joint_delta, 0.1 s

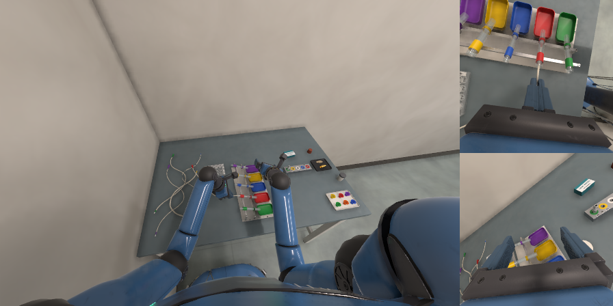R joints 8 -5 120 0 -61 -160, 568 -281 1002, 81 -11 -58, -32 -91 -28, 94. L joints -27 14 97 22 -99 123, 464 -73 923, -1 -41 -91, -100 1 0, 3. Torso joints 726. Base. Camera 108 -13 1650, 66 -11 -74, -16 -99 0

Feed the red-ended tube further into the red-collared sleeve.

L480509481492516514497 B500500500
